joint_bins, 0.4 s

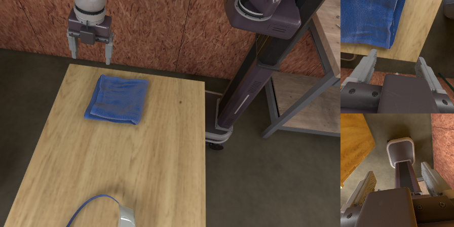R joints -35 16 -2 114 0 52 35, 350 12 1246, 0 0 -100, 0 -100 0, 94. L joints 34 43 14 64 0 50 65, 511 493 1149, 12 8 -99, 98 15 13, 80. Torso joints 889. Camera 268 916 1635, -1 -51 -86, -98 -17 12

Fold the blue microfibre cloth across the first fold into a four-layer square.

128 128 128 128 128 128 128 255 130 130 128 126 118 127 131 195 128
